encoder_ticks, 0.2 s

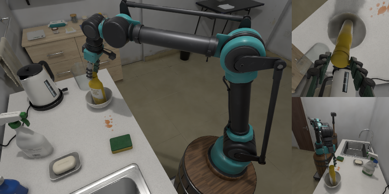R joints -43 19 88 -4 70 -2, 752 444 223, 30 19 -94, -70 70 -8, 43. Camera 46 501 697, 64 -31 -70, -45 -89 -1
1558,2261,3054,2001,2842,2025,43

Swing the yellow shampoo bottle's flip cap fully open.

1577,2261,3050,2056,2843,2004,31
